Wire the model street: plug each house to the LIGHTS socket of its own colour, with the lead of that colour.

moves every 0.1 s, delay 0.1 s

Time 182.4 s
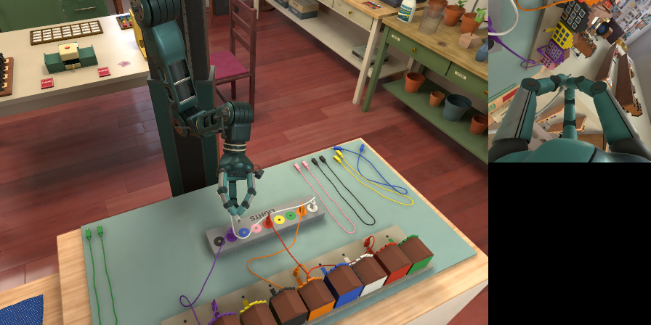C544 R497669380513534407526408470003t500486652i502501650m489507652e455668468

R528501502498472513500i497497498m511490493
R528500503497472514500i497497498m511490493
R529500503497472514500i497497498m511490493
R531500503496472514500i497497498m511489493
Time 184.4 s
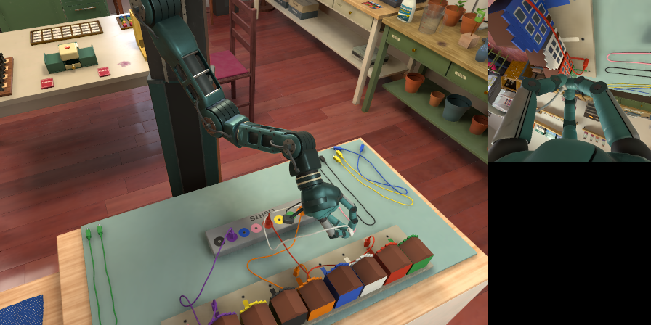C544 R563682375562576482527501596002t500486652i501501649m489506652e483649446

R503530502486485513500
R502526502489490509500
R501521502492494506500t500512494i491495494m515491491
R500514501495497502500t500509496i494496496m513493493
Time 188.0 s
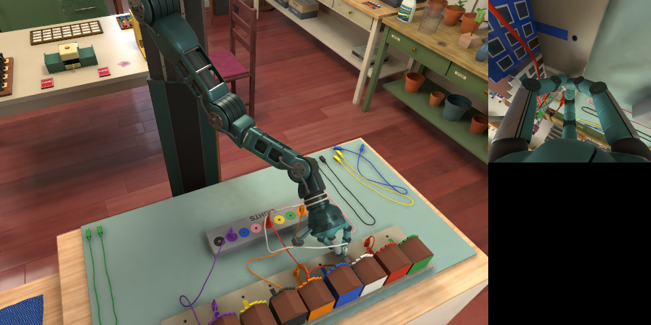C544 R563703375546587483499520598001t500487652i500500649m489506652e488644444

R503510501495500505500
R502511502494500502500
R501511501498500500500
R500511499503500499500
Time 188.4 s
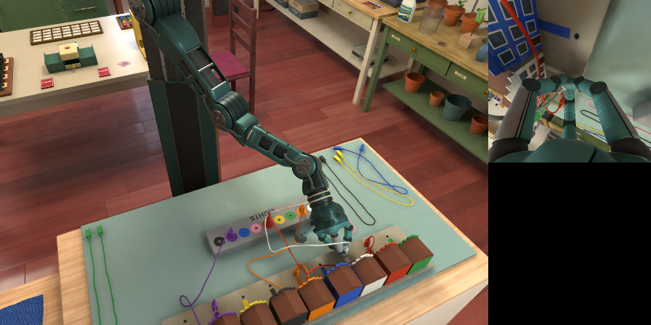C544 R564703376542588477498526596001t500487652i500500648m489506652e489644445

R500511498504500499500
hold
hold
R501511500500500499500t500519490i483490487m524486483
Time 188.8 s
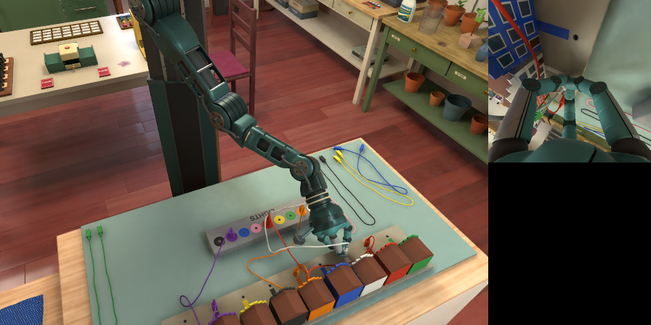C544 R564703375544588480498524597001t500487652i500500648m489506652e488644444

R500511500500500497500t500519489i483490486m525486482
R500511498503500498500
R501510497506500501500
R503510498504500505500
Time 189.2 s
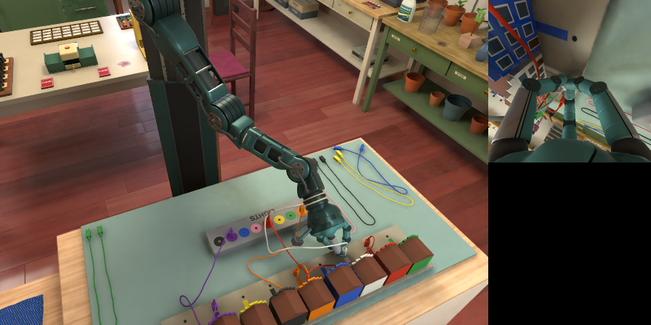C544 R563704375547586481499522598001t500487652i500500648m489506652e487645445

R504510499500501507500
R503511501496501506500
R502510502494500502500
R501509500498500499500
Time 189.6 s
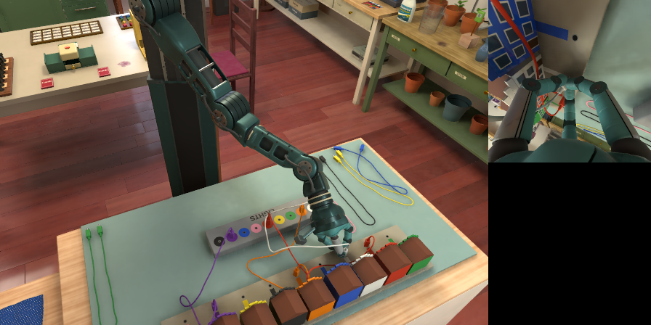C544 R564704375541589479498524597001t500487652i500500648m489506652e490642444

R500509499503500498500
R500509498504500499500
hold
hold
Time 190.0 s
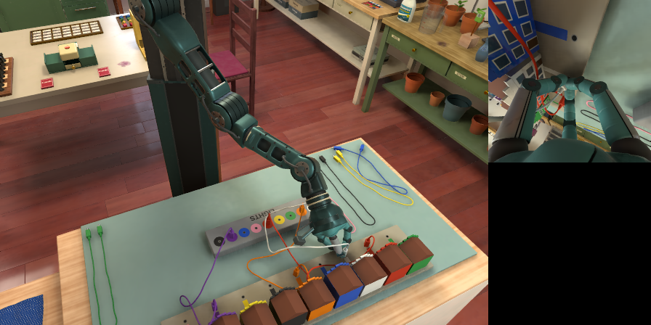C544 R564704375544588480498523597001t500487652i500500648m489506652e489644444

R500503499
R500498499
R500497499
hold
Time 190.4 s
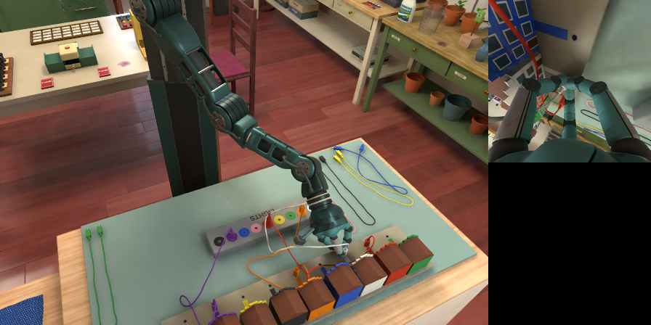C544 R564704375543588481498522597001t500487652i501500649m489506652e488644445

hold
R500499500
Rt500513493i490494492m518490488
Rt500502498i505503500m504497496
R500498500t500494501i516509504m495503500
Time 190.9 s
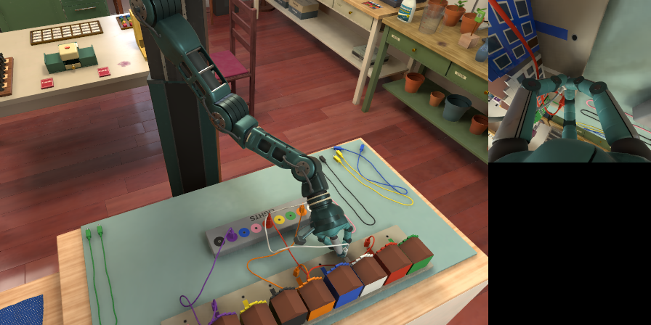C544 R564704375543588480498522597001t500487652i500500649m489506652e488644445

R500497500t500493500i518510504m493504500
R500495500t500493501m493504501
Rt500497501i506504502m496502501
R499499501i502501500
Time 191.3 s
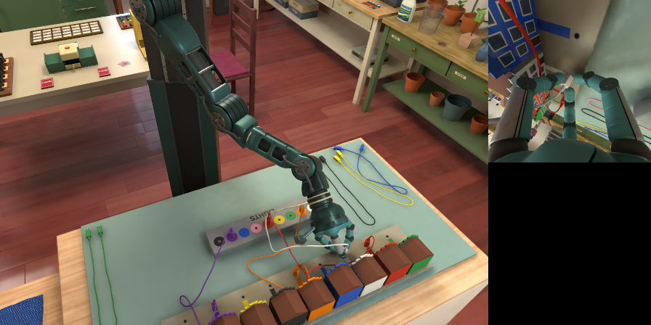C544 R564703375543588480498523597022t500480652i516509652m483510652e488644445

Rt500501500
Rm501500500
hold
hold
R498491501500500501500
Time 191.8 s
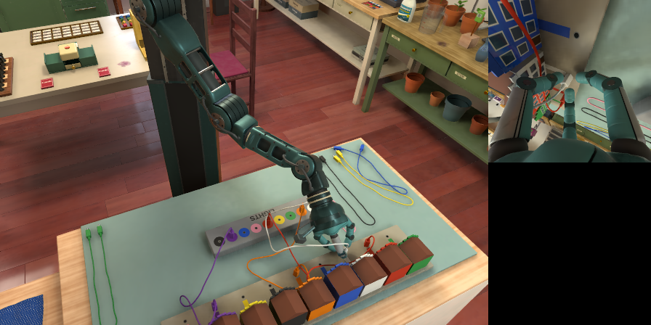C544 R564702376543588480498523597024t500480653i518510652m482510653e488645445

R496480501501500502500
R494466503502501505500
R493457503503502507500
R490449505504503509500
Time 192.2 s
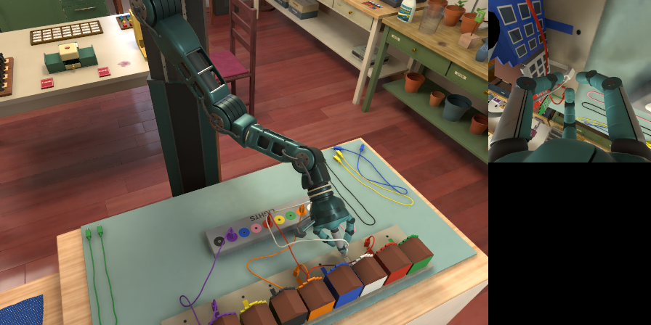C544 R562695376540590481498521598024t500480653i518510652m482510653e487646446

R484448505505504510500
R472455507505504510500
R460466509505504509500
R450480512505505509500
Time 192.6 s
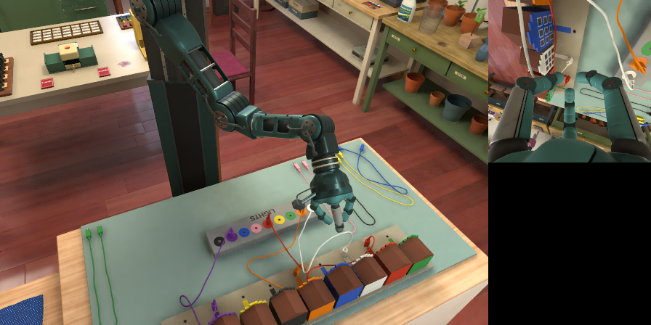C544 R555675378527595485501516599024t500480653i518510652m482510653e490642444

R446490512505505509500
R445497512506506510500
R445500511506506510500
R444502511506506509500
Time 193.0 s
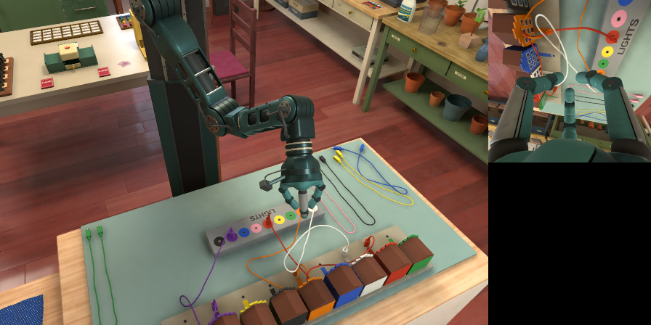C544 R533669384514598490506509599024t500480653i518510652m482510653e484648445

R444503511505506509500
R443503511505506509500
R443504511506506509500
R444504511506506509500
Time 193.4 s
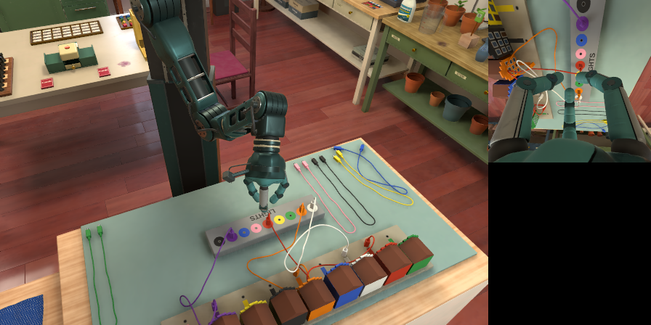C544 R510670388502600496514504599024t500480653i518510652m482510653e475653446

R445504510506506509500
R444505508506506508500
R444507506506507508500
R444510503507507508500
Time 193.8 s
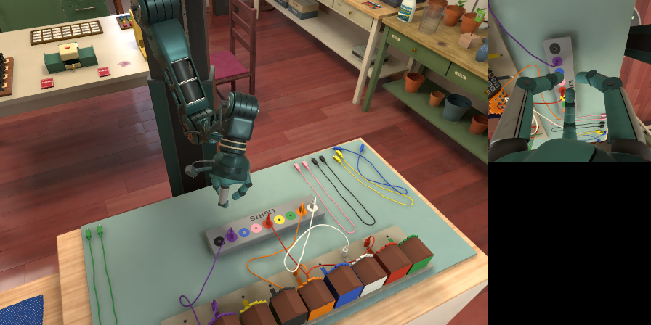C544 R486671392490599505522498597024t500480653i518510652m482510653e467658447

R445512499508507508500
R446514496508507508500
R446516494508507508500
R447517492509508507500
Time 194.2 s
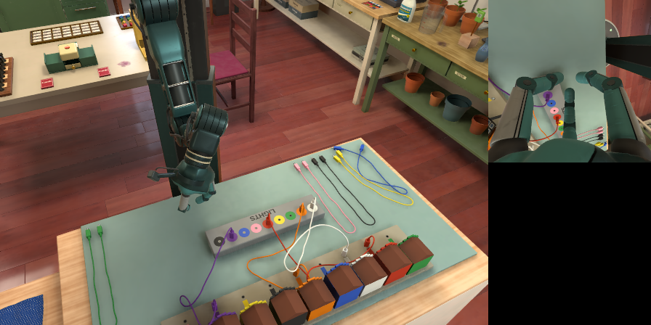C544 R462676393481597517533490594024t500480653i518510652m482510653e457660446

R447517491510508507500
R447517490510508507500
R447518490510508507500
R447518491511508507500
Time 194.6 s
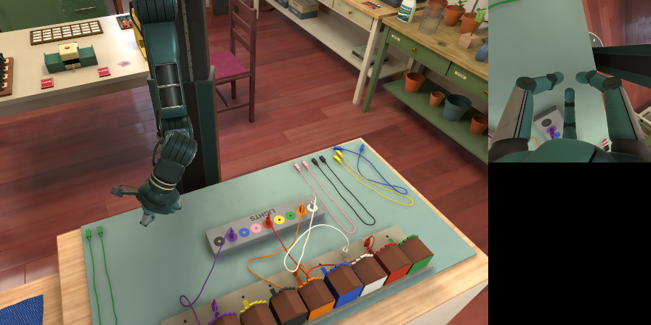C544 R439683389474591533545481587024t500480653i518510652m482510653e450659442

R447518491511508507500
R447519491511507507500
R448520491512507506500
R454519493511507506500
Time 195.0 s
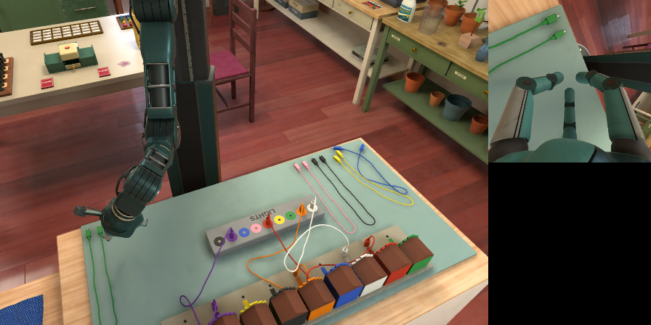C544 R417691386471581551557472577024t500480653i518510652m482510653e442655434

R462519496510506505500
R476518501506504503500
R487516505504502502500
R495512506502501501500
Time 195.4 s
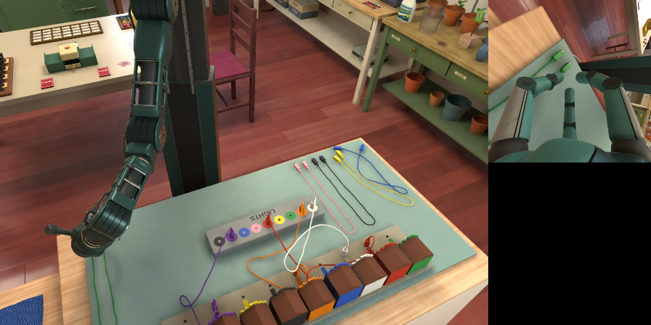C544 R400699384471570565566465567024t500480653i518510652m482510653e435646424

R498507504
hold
R500501500
hold
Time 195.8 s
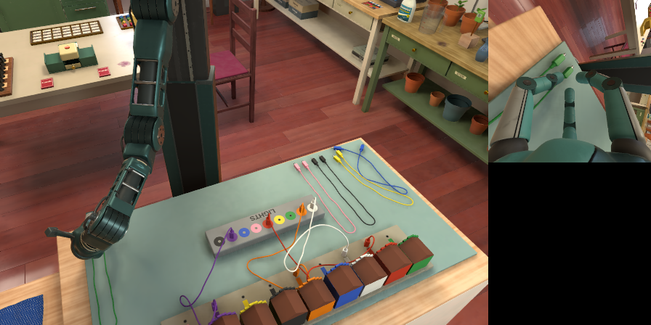C544 R399702386471568567567464565024t500480653i518510652m482510653e434646424

hold
R499502505503499501500
R497504511507497502500
R496508513509496503500
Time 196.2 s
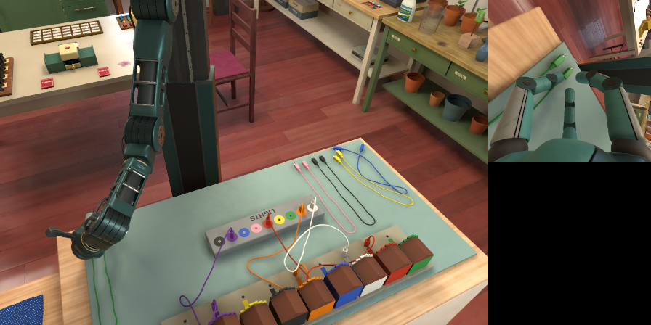C544 R398703388470566569566463565024t500480653i518510652m482510653e434646424

R496511512509496504500
R497510507507498503500e501489492
R499508503504499502500e500489491
R500506501e500493495
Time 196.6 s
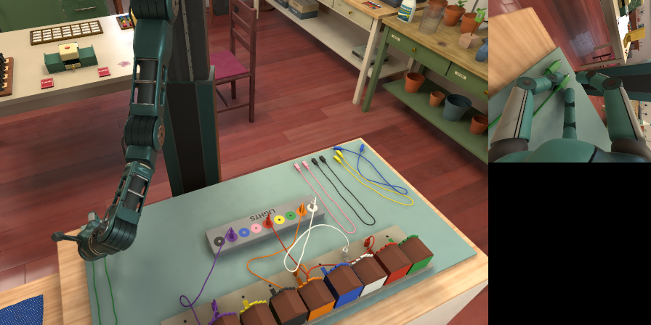C544 R397706392464556574565458563024t500480653i518510652m482510653e435645423

R500505501
hold
hold
hold
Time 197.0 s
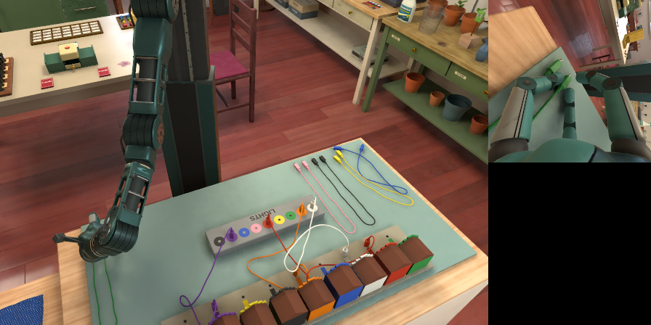C544 R397707392463556574565459563024t500480652i518510652m482510653e435642421

Rt500504500i497498500m504498500
hold
Rt500505500i496498500m505497500
Rt500505500i496498500m505497500
Ri496498500m505497500
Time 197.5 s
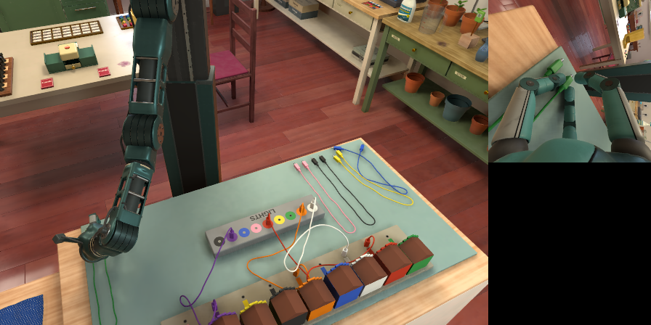C544 R397708392463556574565458563016t500484652i515509652m486508653e435643421

Rt500499500i496498500m500500499
Ri496498500m500500499
Ri496498500
Ri496498500
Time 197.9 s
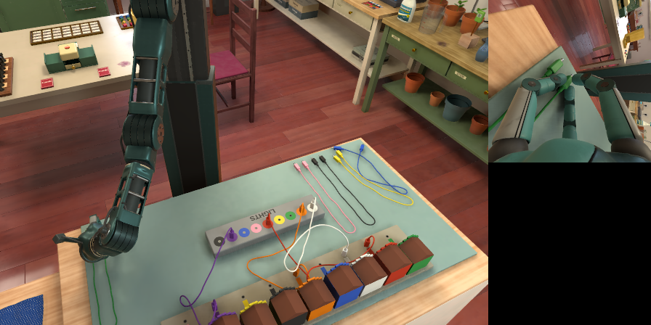C544 R397708392464556574565458563012t500485653i511507652m487508653e435643421

Ri496498500
Ri496498500
Rt500501500i499500500m501499500
Rt500504498i496498497m505497497
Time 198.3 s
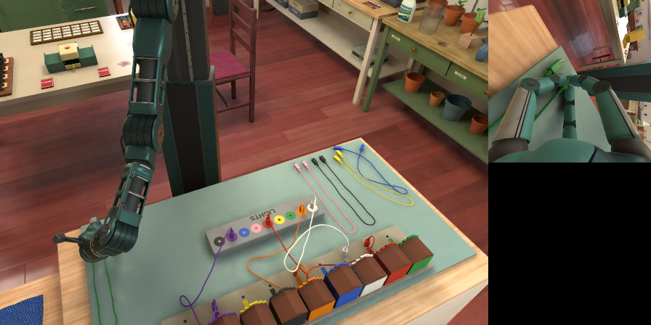C544 R397708392464556574565458563009t500485652i507504653m487508653e435643421

Rt500507497i493496495m510494495
R500499500i493496495
R500494499t500505498i497498498m507496497
R502486496499500499500
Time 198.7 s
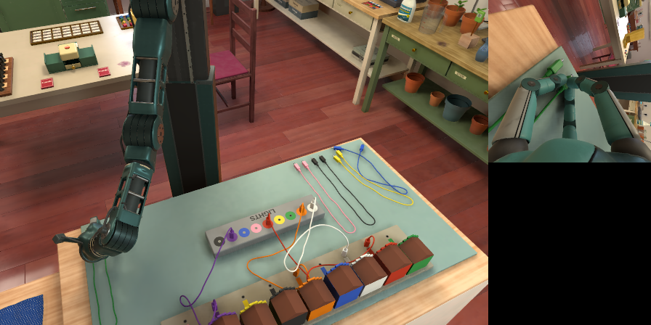C544 R397708392464556574565458563004t500486652i503502650m488507652e435643421

R506477494497499498500m507496496
R514470491494499497500
R527468486492499495500
R538468481490498493500t500507497i497498498m508495495
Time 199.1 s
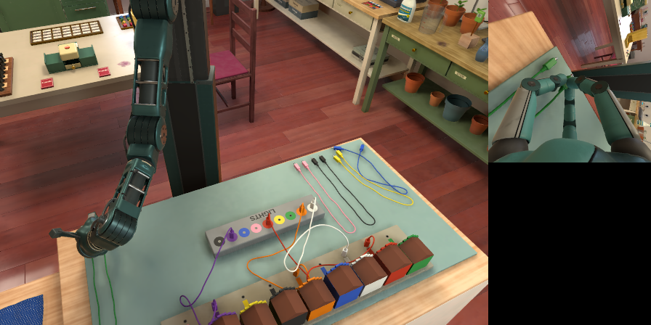C544 R399699390464561571564460566004t500486652i503501650m488507652e436647425

R544471480489497492500i496497498m509494495
R546473480489497492500t500508496i495497497m510494494
R546475480490498492500
R546475480490498491500t500507497i498498498m508494496
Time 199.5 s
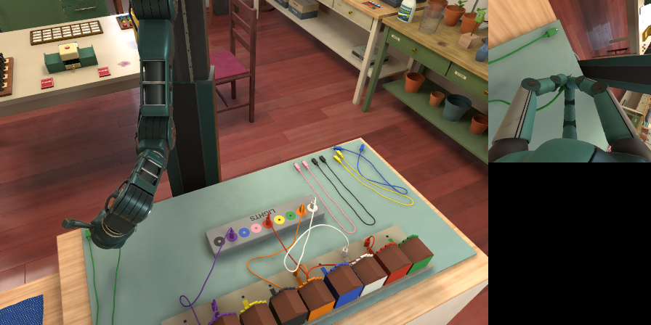C544 R417687381469575559557464574003t500486652i502501650m488507652e443647426

R547476481489497491500t500505498i499499499m507495497
R547478482489497491500m506495497
R548479482489497491500m507495496
R550482483489497491500i499499499m507495496
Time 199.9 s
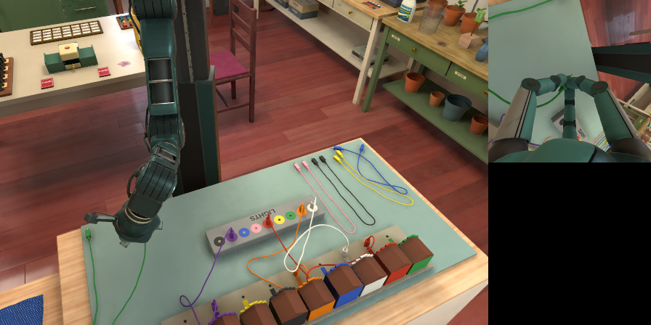C544 R437677373477586545549470582004t500486652i503502650m488507652e450644423

R551486485488497491500m506495496
R552489487488497491500m506495496
R554493491489497491500m506495496
R555496495489497491500m506495496
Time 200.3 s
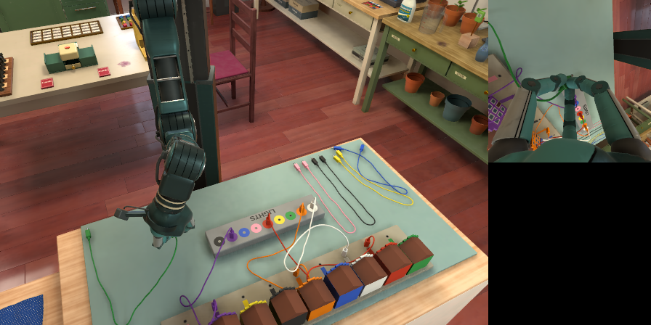C544 R459671366487595529542479588004t500486652i503502650m488507652e458642422

R555498502489497490500m506495496
R554498508488497490500m506495496
R553499514489497491500m506494497
R552499519489497491500m506494497
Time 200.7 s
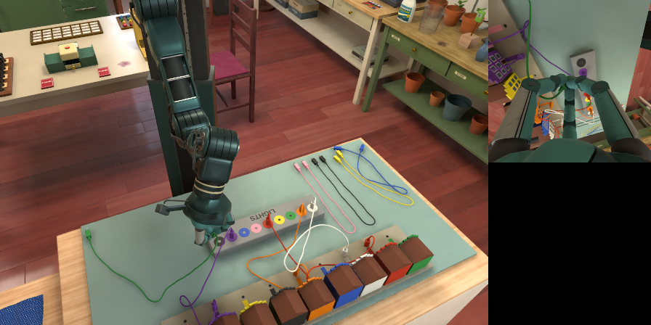C544 R483670366500599513535488593004t500486652i503502649m488507652e466644427

R551499522489497491500t500506497m506494497
R550500525489497491500m506494496
R549500527489497492500m506494496
R548501530490497492500m506494496
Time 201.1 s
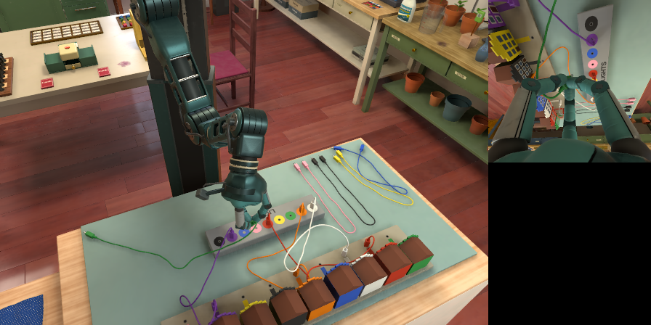C544 R505670375512599497530500595004t500486652i503502650m488507652e472650438

R545501532490497491500m506494496
R540502537490497491500i499499500m506494497
R532504544490497492500m506494497
R523511546490497492500m506494496
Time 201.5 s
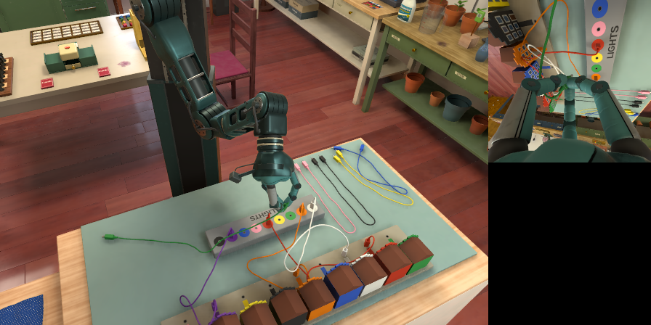C544 R524670388525595482526511596004t500486652i503502650m488507652e475655452

R512525539489497491500i499499499m506494496
R505539528490498492500m506494496
R500544515492498493500m506494496
R498542506493498494500m506494496
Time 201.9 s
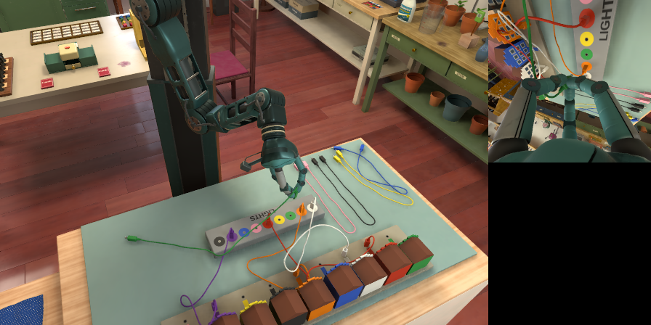C544 R531679405536588469525523594004t500486652i503502650m488507652e465665468

R498532501495498496500i500499500m506494496
R499522501498499498500i500499500m506494496
R500513500i500499500m506494496
R500508500m506494496
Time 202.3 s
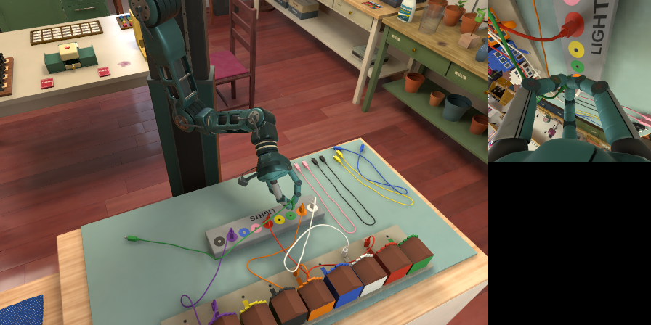C544 R531693406543583464524528593004t500486652i503502650m488507652e455668475

Ri499499499m506494496
Rm506494496
Rm506494496
Ri500499500m506494496
